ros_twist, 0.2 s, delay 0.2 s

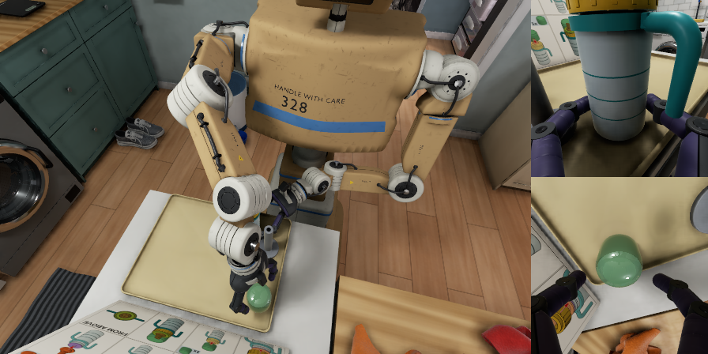R 526 -52 70, 8 18 -98, -90 44 1, 73, tips 0 -45 146, 0 45 146. L 345 -124 31, 72 -68 -13, -68 -73 0, 52, tips 0 34 145, 0 -35 147. Base. Camera 686 -4 722, -59 -13 -80, -24 97 1

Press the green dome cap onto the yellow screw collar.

right_twist: {linear: {x: -0.002, y: 0.004, z: -0.054}, angular: {x: 0.00, y: 0.00, z: 0.00}}
right_gripper: {position: 0.073}
right_thumb: {thumb_x: 0.000, thumb_y: 0.000, thumb_z: 0.000}
right_index: {index_x: 0.000, index_y: 0.000, index_z: 0.000}
left_twist: {linear: {x: 0.000, y: 0.000, z: 0.000}, angular: {x: 0.00, y: 0.00, z: 0.00}}
left_gripper: {position: 0.038}
left_thumb: {thumb_x: 0.000, thumb_y: 0.000, thumb_z: 0.000}
left_index: {index_x: 0.000, index_y: 0.000, index_z: 0.000}
cmd_vel: {linear: {x: 0.000, y: 0.000}, angular: {z: 0.00}}
